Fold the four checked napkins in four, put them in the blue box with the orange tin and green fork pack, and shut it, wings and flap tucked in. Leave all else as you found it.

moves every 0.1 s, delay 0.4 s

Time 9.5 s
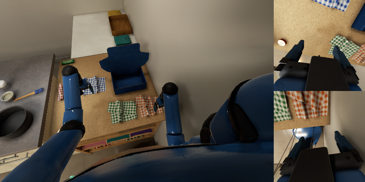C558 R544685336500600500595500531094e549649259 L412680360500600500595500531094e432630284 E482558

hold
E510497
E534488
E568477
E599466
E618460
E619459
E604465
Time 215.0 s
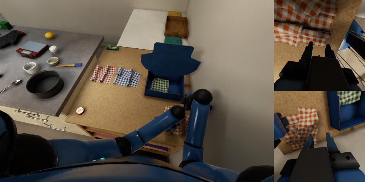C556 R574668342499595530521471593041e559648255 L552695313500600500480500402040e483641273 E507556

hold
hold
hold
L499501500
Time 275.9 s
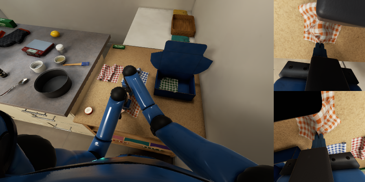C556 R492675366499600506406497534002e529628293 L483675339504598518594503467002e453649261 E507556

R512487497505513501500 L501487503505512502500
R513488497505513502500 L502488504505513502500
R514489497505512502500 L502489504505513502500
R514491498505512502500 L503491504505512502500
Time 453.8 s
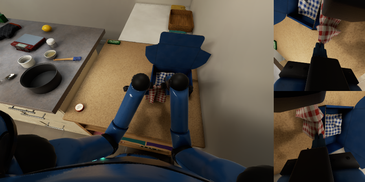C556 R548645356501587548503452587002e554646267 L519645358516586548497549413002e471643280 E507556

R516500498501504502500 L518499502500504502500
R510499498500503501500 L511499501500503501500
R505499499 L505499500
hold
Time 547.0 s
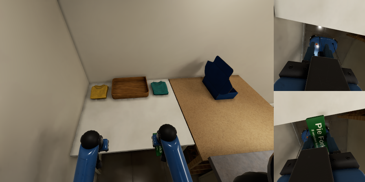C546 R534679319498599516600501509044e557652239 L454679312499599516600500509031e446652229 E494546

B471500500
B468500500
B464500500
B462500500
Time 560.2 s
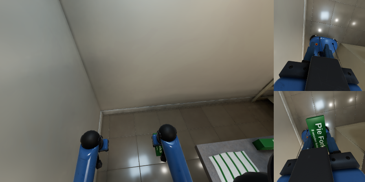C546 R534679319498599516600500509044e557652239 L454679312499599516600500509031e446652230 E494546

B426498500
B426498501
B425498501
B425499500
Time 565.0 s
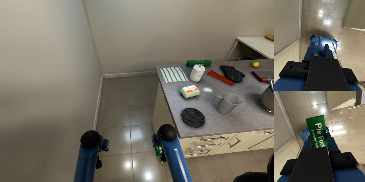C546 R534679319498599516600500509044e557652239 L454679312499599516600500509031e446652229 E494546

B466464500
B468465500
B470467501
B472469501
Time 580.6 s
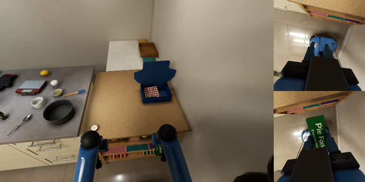C545 R534679320498599516600500509044e558652241 L454679313499599516600499509031e447653231 E494546

B536469507
B538467507
B539465508
B539465508
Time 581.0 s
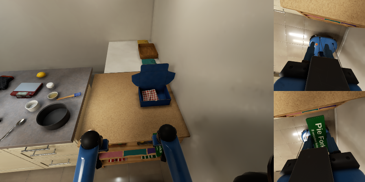C546 R534679319498599516600500509044e557652240 L454679312499599516600500509031e446652230 E494546

B539466508
B538467508
B535469507
B531472506
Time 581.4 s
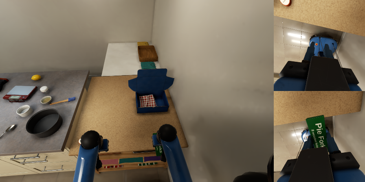C546 R534679319498599516600501509044e557652240 L454679312499599516600500509031e446652230 E494546

B527476505
B523480505
B518484504
B512489502
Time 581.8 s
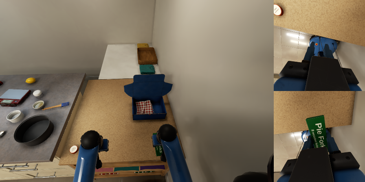C546 R534679319498599516600501509044e557652239 L453679312499599516600500509031e445652229 E494546

B507494501
hold
hold
hold
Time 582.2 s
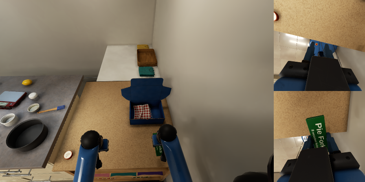C546 R534679319498599516600501509044e556652239 L453679312499599516600500509031e445652229 E494546

hold
hold
hold
E502506
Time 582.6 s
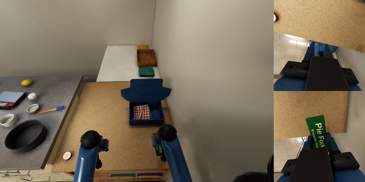C546 R534679319498599516600500509044e557652240 L454679312499599516600500509031e446653230 E494546

E507522
E512535
E512535
hold
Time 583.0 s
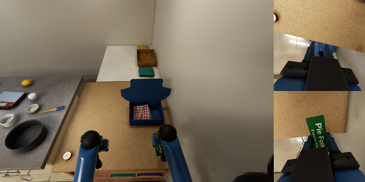C546 R534679319498599516600501509044e557652239 L454679312499599516600500509031e446652229 E494546

hold
hold
hold
hold
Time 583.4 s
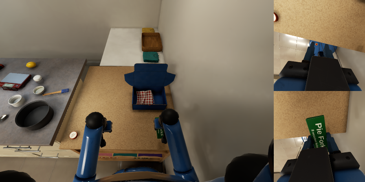C554 R538677320499599516600500505044e558650240 L457677316499599516600500505031e446650235 E497554

hold
hold
R501498503 L495499500500499500500
R501497508 L488497500501497500500
R502495514 L480495499502495501500
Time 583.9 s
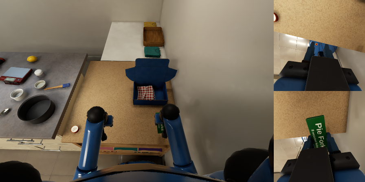C554 R538677320499599516600501504044e557650239 L458676317500599516600500505031e446650235 E497554

R502493518501501500500 L473494499503493501500
R503491523 L467493498503491501500
R504490526 L463492498503490502500
R504490528501500500500 L462492498504490502500
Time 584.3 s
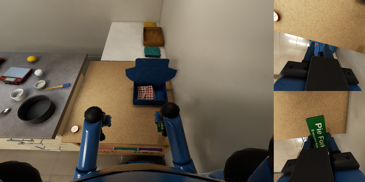C554 R539675323499599516600501504044e556650243 L452675317498598517600500509031e446650234 E497554

R504490528 L462492498504490502500
R505490528501501500500 L463492498504489502500
R505491528502501500500 L464493497504489502500
R504491528 L465493497504490502500
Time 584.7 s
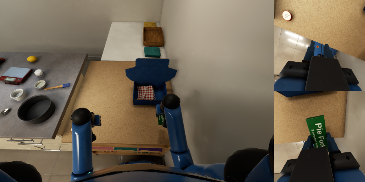C554 R540671335499598517600501503044e554650255 L437672316494597522597501523031e449649231 E497554

R504491528 L465493497503490501500
R505492529501501500500 L466493497503490501500
R505492530 L467494496504489502500
R505492529 L468494495503489502500
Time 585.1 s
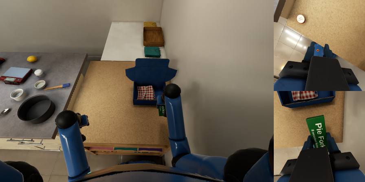C554 R542667347499598519600501502044e553648267 L421669315489596527592501538031e451649232 E497554

R506492529 L468494493502488502500
R506493529499501500500 L469495489502488502500
R506493529497501500500 L470495484501488502500
R506493530497501499500 L471495480501487502500
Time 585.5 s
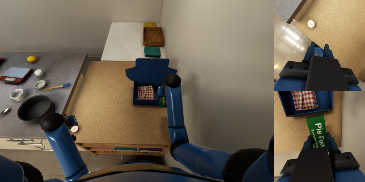C554 R544664360499598520600501502044e552645279 L406666313483594529585499553031e452650236 E497554

R506493530498501499500 L472495477501487502500
R506493530498501500500 L473496474501488502500
R507493530498500500500 L473496471501488502500
R507494530498500500500 L474496468501487502500
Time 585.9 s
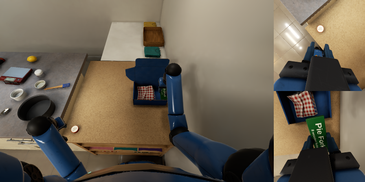C554 R547661374499599516600501500044e552639293 L393664306475593527574500568031e452650238 E497554

R507494530498501500500 L475496467501487502500
R507494528498501500500 L478497470501489502500
R506495523498501500500 L482498474500491502500
R504497517 L487498480500493501500
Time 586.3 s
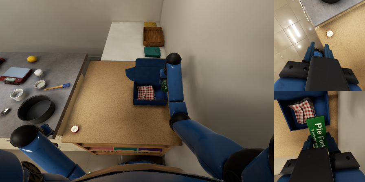C554 R550659387500599512600500500044e553630306 L380662294468592524559500580031e454650239 E497554

R502498511500500500500 L492498487500495501500
R501498505 L496499493
hold
hold
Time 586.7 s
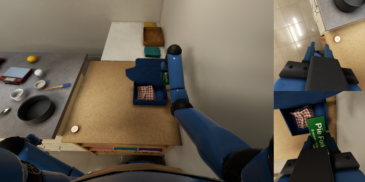C554 R553657398500600509600500498044e554621316 L372661282463591520547499588031e455650240 E497554

hold
R500501500
R500503500 L500503500
R500508500e500507501 L500508500e500508500
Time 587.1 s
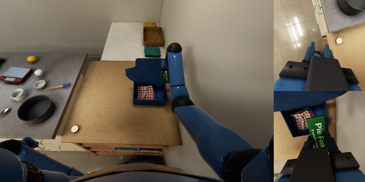C554 R553656399500600509600500498044e554619317 L371661281462591519546500589031e455650240 E497554

R500513500e500515501 L500513500e499516501
R500518500e500519501 L500518500e499520501
R500522500e500520500 L500522500e501520499
R500525500e500521499 L500525500e503520499
